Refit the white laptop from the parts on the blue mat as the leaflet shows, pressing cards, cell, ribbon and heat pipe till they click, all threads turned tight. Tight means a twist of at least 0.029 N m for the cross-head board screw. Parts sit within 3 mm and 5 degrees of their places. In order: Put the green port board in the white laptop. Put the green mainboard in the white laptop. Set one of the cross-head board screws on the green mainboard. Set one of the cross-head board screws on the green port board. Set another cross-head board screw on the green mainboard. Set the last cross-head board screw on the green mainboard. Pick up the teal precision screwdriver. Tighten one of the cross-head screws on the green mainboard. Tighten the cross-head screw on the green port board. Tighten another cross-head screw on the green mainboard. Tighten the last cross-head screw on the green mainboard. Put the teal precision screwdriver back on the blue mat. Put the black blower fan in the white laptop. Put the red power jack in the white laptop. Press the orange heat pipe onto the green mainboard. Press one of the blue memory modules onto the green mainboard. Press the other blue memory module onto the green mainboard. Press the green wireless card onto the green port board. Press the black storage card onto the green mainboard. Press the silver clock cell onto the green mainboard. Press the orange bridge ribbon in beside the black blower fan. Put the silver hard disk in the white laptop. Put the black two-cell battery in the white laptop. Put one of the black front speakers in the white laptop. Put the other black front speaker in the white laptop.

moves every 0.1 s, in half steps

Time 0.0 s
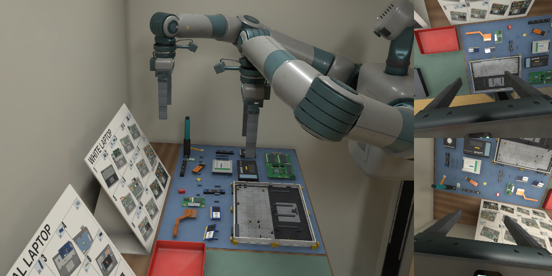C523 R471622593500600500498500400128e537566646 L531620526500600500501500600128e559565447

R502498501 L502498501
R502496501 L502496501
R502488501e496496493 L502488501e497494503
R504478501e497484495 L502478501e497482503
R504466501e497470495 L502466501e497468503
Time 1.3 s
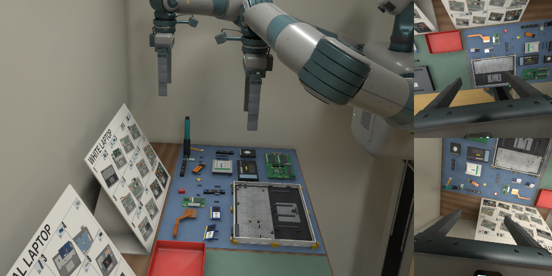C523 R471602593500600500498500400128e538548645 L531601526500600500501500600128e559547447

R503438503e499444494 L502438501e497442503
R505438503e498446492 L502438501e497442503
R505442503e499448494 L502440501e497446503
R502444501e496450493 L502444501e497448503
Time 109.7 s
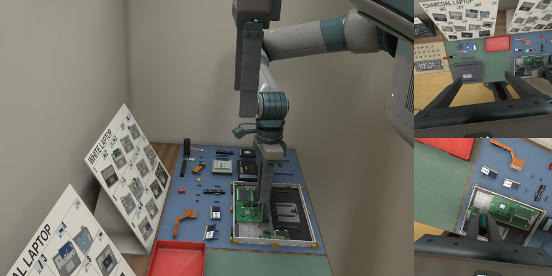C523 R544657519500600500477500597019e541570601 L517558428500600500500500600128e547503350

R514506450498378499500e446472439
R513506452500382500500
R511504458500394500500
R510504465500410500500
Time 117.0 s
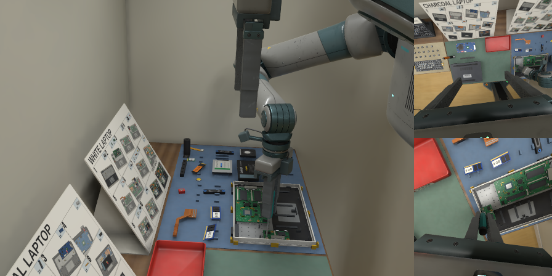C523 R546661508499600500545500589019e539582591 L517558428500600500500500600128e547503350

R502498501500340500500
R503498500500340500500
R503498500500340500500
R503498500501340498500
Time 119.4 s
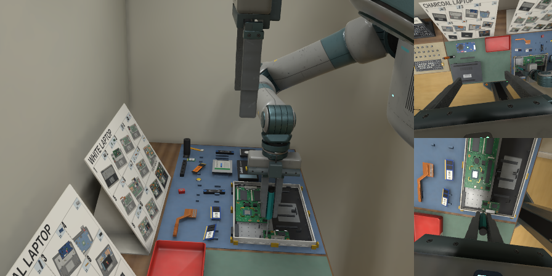C523 R546662508500600500599500485019e548596592 L518558428500600500500500600128e547503350

R504506501500666500500
R504506501500666500500
R504506501498664499500
R504506501497664500500
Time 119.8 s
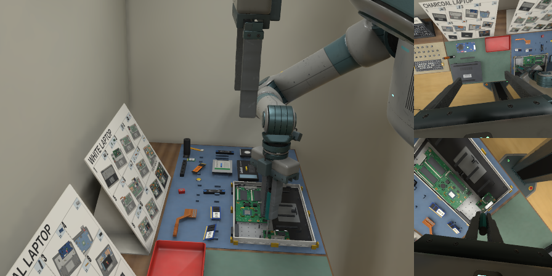C523 R546662508500600501550501413019e556606591 L517558428500600500500500600128e547503350

R503506500497664500500e558566482
R503506500498666499500
R503506500498634499500
R503506500498586499500
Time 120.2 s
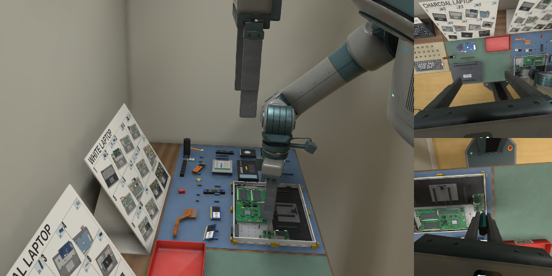C523 R546662508500600501466500406019e564616587 L518558428500600500500500600128e547503350

hold
hold
hold
hold
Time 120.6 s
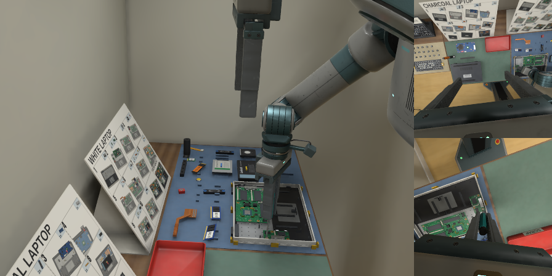C523 R546662508500600501451500413019e566618586 L518558428500600500500500600128e547503350

hold
R503498503499528502500e488484511
R502492501499540502500e472466519
R502490501498498499500e457450525
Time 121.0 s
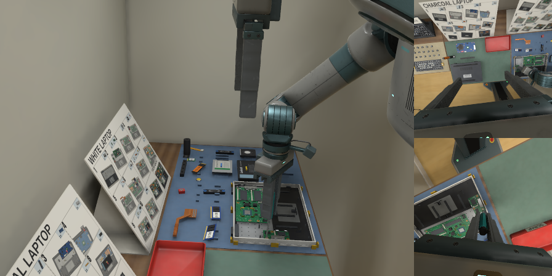C523 R546662508499600500440500420019e565617587 L517558428500600500500500600128e547503350

R502492501498432499500e448438523
R503494503500378500500e447434521
R503498503500352500500
R503498503500344500500
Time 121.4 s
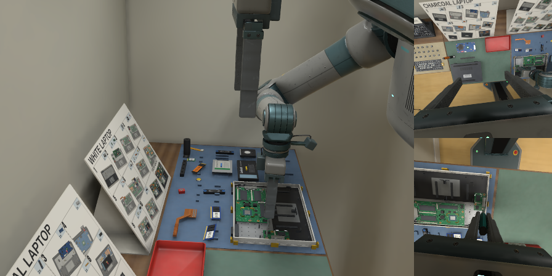C523 R546661508499600500499500400019e557607591 L517558428500600500500500600128e547503350

R502498501501342498500
R502498501501340498500
R502498501500340500500e453434504
R502498501500340500500
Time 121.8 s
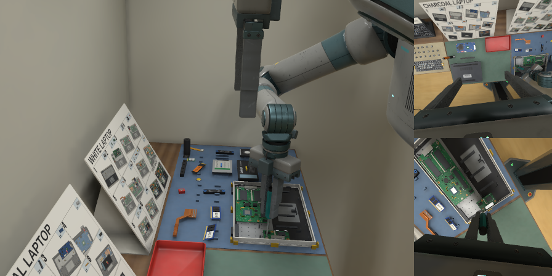C523 R546661508500600500577500436019e549597592 L517558428500600500500500600128e547503350

R502498501500342500500
R502498501500348500500e467450499
R502498501500356500500
R502498501500358500500
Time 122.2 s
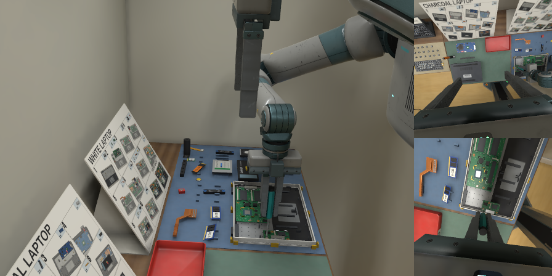C523 R546661508500600500600500505019e543588592 L517558428500600500500500600128e547503350

R502498501500352500500
R500498500500346500500
R500498500500342500500
R502498501500340500500
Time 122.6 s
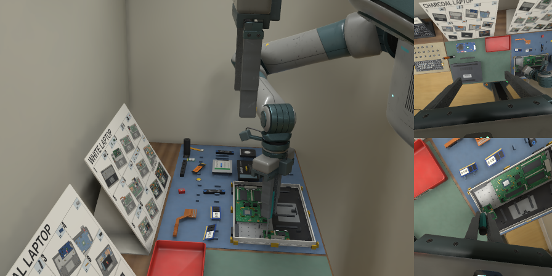C523 R546661508500600500555500584019e538580591 L517558428500600500500500600128e547503350

R503498500500340500500
R503496500500340500500
R503496500500340500500
R503498500500340500500
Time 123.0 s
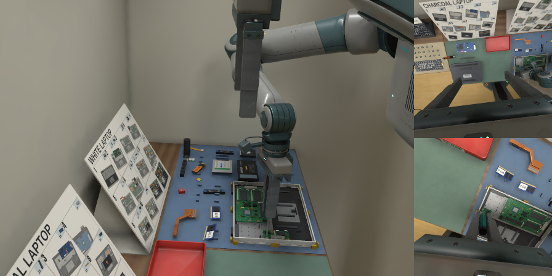C523 R546661508500600500470500595019e532570588 L517558428500600500500500600128e547503350

R503498500500340500500e462426464
R503502500500356500500
R502508501500380500500
R502510501500432500500
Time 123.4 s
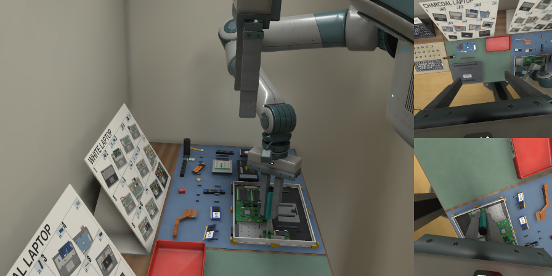C523 R546662508500600500412500547019e527560582 L517558428500600500500500600128e547503350

R502508501500488500500
R502506501500534500500
R502506501500560500500
R502506501500588500500
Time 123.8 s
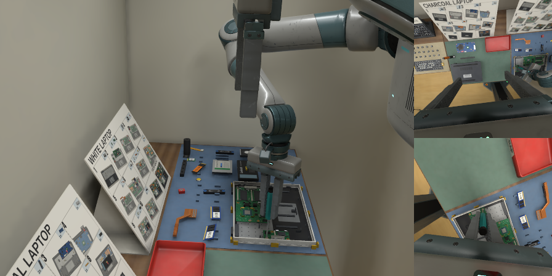C523 R546662508500600500419500559019e527560582 L518558428500600500500500600128e547503350

R502506501500618500500
R502506501499642502500
R503506503499656502500
R503506503499662502500
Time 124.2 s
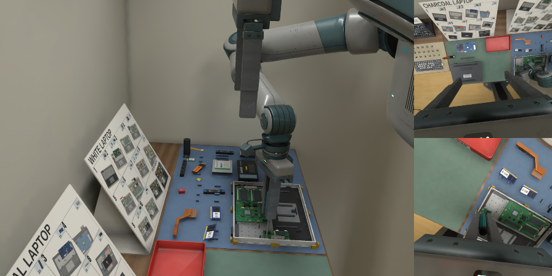C523 R546662508500600501481499598019e531569586 L517558428500600500500500600128e547503350

R503506503497664500500
R502506501498666499500
R502506501498666499500
R502506501498666499500
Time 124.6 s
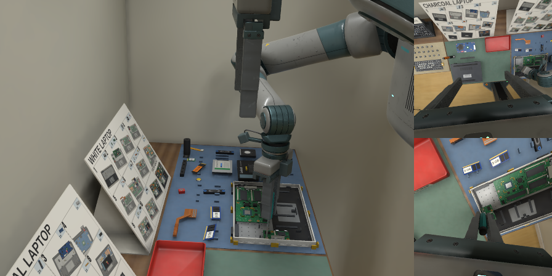C523 R546662508500600500556500583019e538580590 L518558428500600500500500600128e547503350

R504506501499666502500
R504506501499660502500e538554510
R503506503499652502500
R502506501498646499500
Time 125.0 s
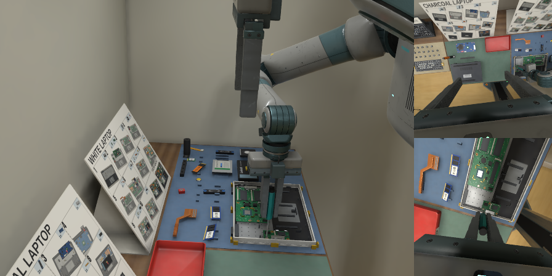C523 R546662508499600500600501510019e543589592 L518558428500600500500500600128e547503350

R502506501498650499500e537552504
R503506500498656499500
R503506500499662502500
R503506500499664502500
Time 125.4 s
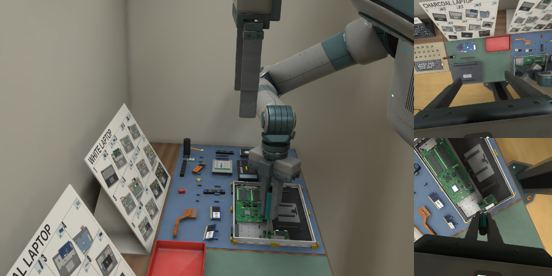C523 R546662508500600501574500433019e549597592 L517558428500600500500500600128e547503350

R503506500497666500500
R502506501497666500500e555564493
R502506501497666500500
R502504501497658500500e548554488
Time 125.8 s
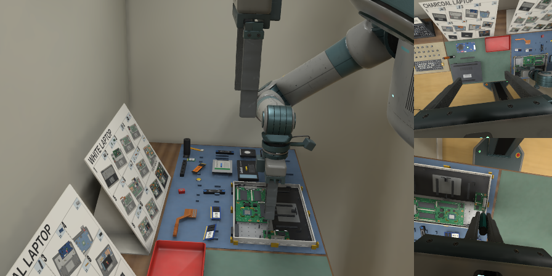C523 R546662508500600500494500400019e557608590 L518558428500600500500500600128e547503350

R503496500499636502500e522524495
R503492500500588500500e489486504
R502492501500504500500e464456512
R502492501498426499500e453440516
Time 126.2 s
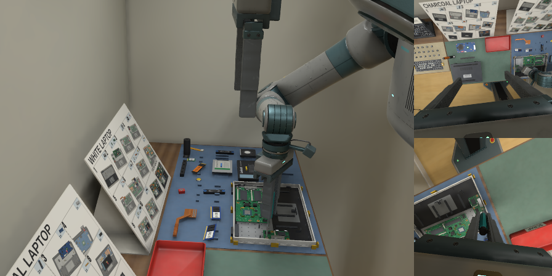C523 R546662508499600500443500418019e558609590 L517558428500600500500500600128e547503350

R503496503498374499500e453436516
R503496503500352500500
R503498503500344500500
R502498501500340500500
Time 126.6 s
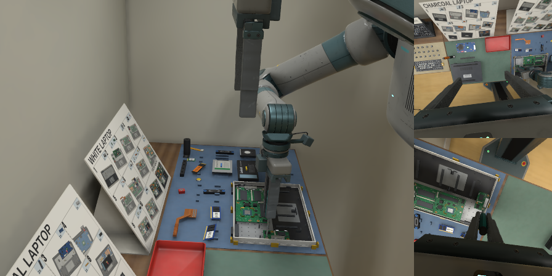C523 R546661508499600500514500401019e551599592 L517558428500600500500500600128e547503350

R502498501500340500500e455434502
R502498501500342500500
R502498501500350500500e467448499
R502498501500358500500
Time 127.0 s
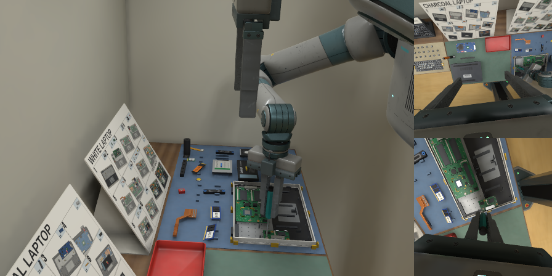C523 R546661508500600500590500456019e544589593 L517558428500600500500500600128e547503350

R502498501500356500500
R502498501502352501500
R502498501502344501500
R502498501500342500500
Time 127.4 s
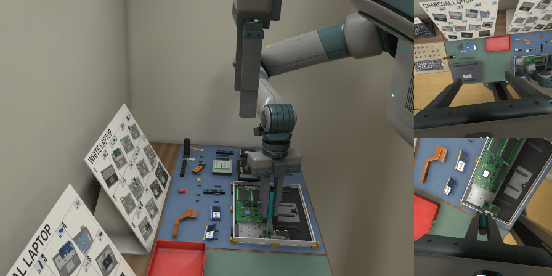C523 R546661508500600500593500536019e539582591 L517558428500600500500500600128e547503350

R502498501500340500500
R500498500500340500500e461432479
R501498498500340500500
R503496500500340500500
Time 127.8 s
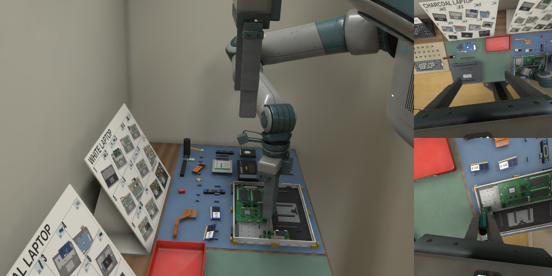C523 R546661508500600500531500595019e533572588 L517558428500600500500500600128e547503350

R503496500500340500500
R503498500500340500500
R502498501500340500500
R502498501500344500500
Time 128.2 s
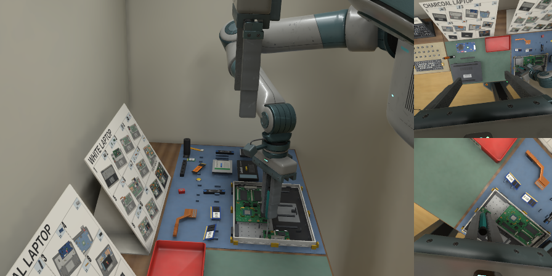C523 R546661508500600500446500584019e528561583 L517558428500600500500500600128e547503350

R502498501500380500500
R503498500500428500500
hold
hold
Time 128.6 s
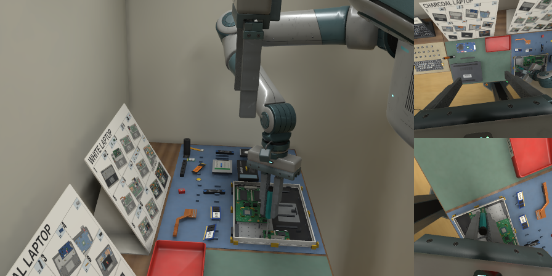C523 R546661508500600500416500555019e525554579 L517558428500600500500500600128e547503350

hold
R502498501
hold
R502500501502490501500
R503506500502468501500e500508497
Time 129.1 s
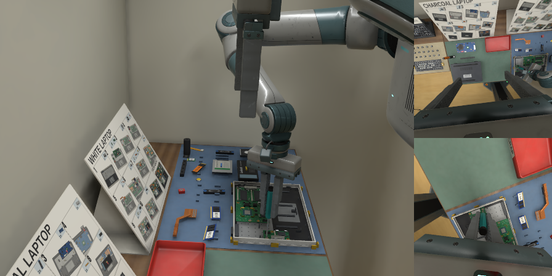C523 R546661508500600500415500552019e524554579 L517558428500600500500500600128e547503350

R503512500502462501500e501516498
R503510500500490500500e510528510
R502506501500528500500
R502506501500556500500
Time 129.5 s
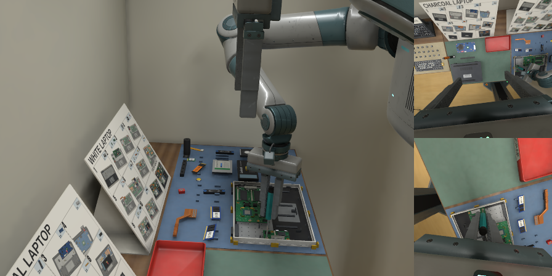C523 R546662508500600501413499549019e525557580 L518558428500600500500500600128e547503350

R502506501497578500500
R502506501499608502500
R502506501497636500500
R502506501499654502500
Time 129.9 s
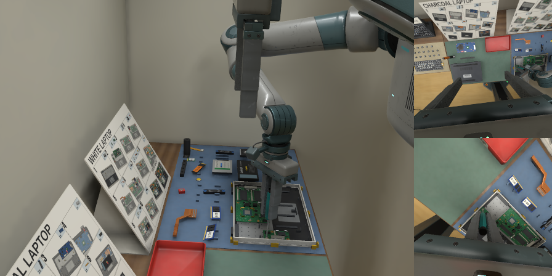C523 R546662508500600501455499589019e528564584 L517558428500600500500500600128e547503350

R503506503497660500500
R503506503499662502500
R503506503497664500500
R503506503497664500500
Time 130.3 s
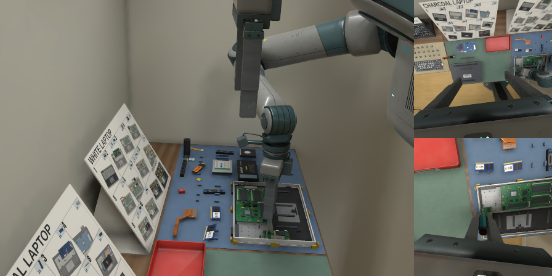C523 R546662508499600501531500595019e535575589 L518558428500600500500500600128e547503350

R502506501497664500500e541562520
R502506501500664500500
R502506501500662500500
R502506501500654500500
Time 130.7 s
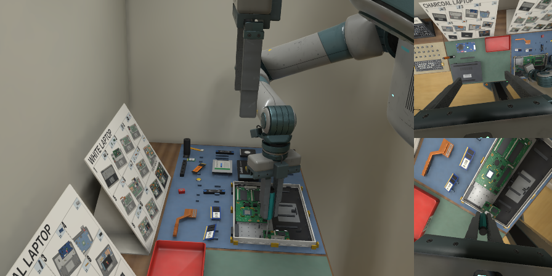C523 R546662508500600501597500525019e541585591 L518558428500600500500500600128e547503350

R503506503499648502500e534546509
R503506503499648502500
R503506503499654502500
R503506500499660502500
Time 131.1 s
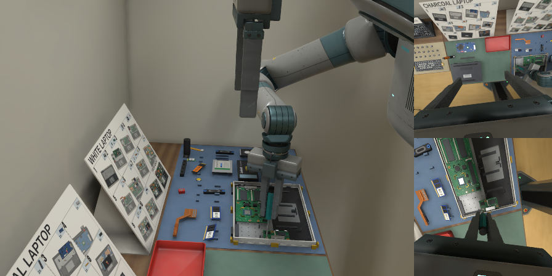C523 R546662508500600501585501447019e546593592 L518558428500600500500500600128e547503350

R503506500497664500500e547562499
R503506500497664500500
R502506501497664500500
R502506501497664500500
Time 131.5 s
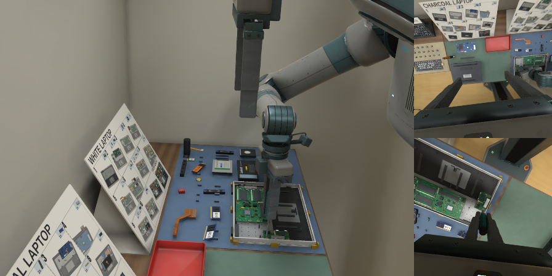C523 R546662508500600500511500401019e553603591 L518558428500600500500500600128e547503350

R502504501499662502500e551562487
R502498501500642500500e528534491
R502492501500608500500e511514496
R502492501500530500500e489486504
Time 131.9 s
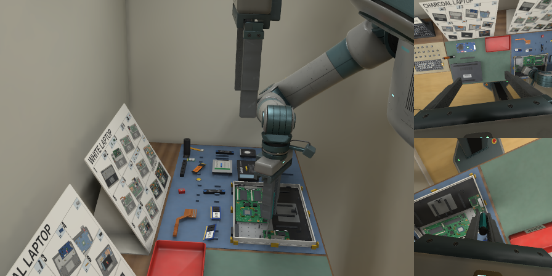C523 R546662508500600500442500419019e559610590 L517558428500600500500500600128e547503350

R503492500500448500500e470464509
R503494500500384500500
R502496501500354500500
R503498503500344500500
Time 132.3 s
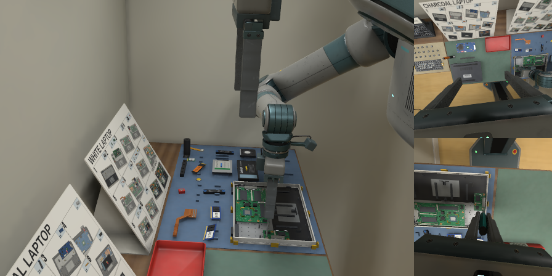C523 R546661508499600500496500400019e554603591 L517558428500600500500500600128e547503350

R503498503500342500500
R502498501501340498500e453436504
R502498501501340498500
R502498501501340498500
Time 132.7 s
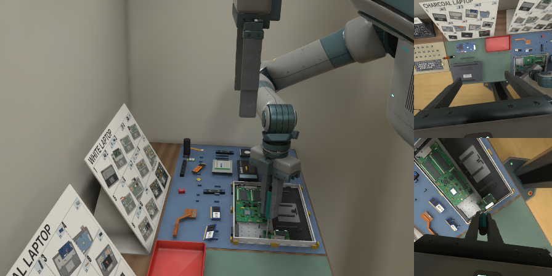C523 R546661508500600500575501434019e547594592 L517558428500600500500500600128e547503350

R502498501500340500500
R502498501500340500500e458432495
R502498501500340500500
R502498501500340500500
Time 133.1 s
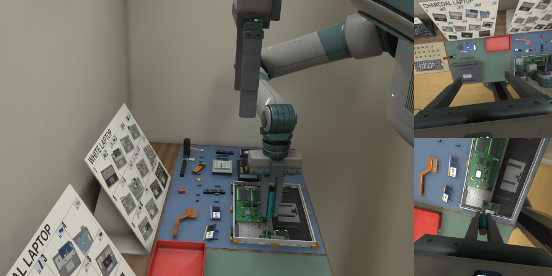C523 R546661508499600500599501516019e540584591 L517558428500600500500500600128e547503350

R502498501501340498500
R500498500501340498500
R501498498501340498500
R501498498500340500500
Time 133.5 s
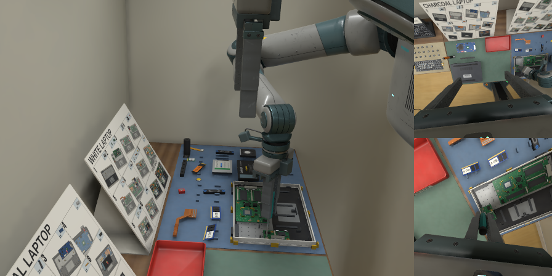C523 R546662508500600500549500587019e534574589 L517558428500600500500500600128e547503350

R503496500500340500500e463430473
R503496500500340500500
R502498501500340500500
R502498501501340498500
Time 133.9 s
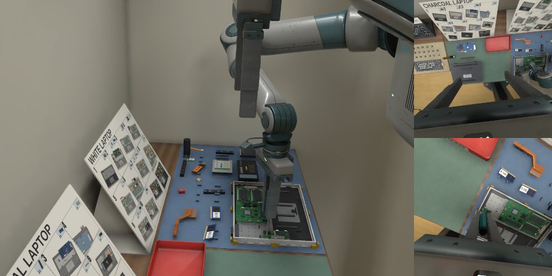C523 R546661508499600500464500593019e528563584 L517558428500600500500500600128e547503350

R502498501501342498500
R503504500501362498500e465426451
R503510500500392500500
R502510501500448500500
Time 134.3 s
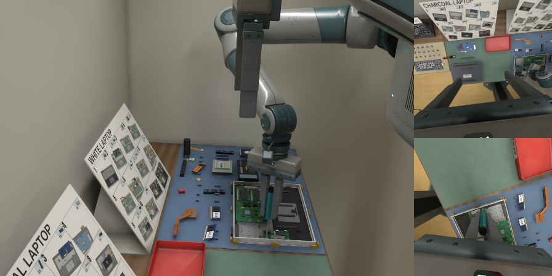C523 R546662508500600500411500545019e523552577 L517558428500600500500500600128e547503350

R502506501500504500500
R502506501500544500500
R502506501500568500500
R502506501499596502500
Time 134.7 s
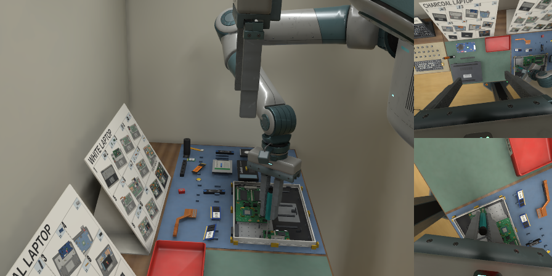C523 R546662508500600501422499562019e523553577 L518558428500600500500500600128e547503350

R502506501499626502500
R503506503499648502500
R503506503497660500500
R503506503497664500500e540572543
